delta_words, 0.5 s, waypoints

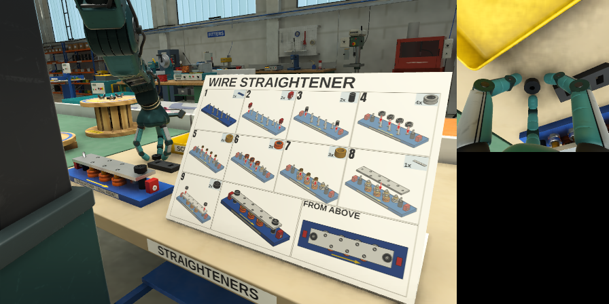R -238 277 946, -1 100 -4, -8 -4 -100, 45, tips 0 -31 153, 27 15 152, -27 15 152. Base. Camera 295, -1 28 96, 100 5 0

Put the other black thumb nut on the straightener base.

R right 1 up 1 near 1 tipaway 0 close 11t500507500i496498500m504498500 B500500500
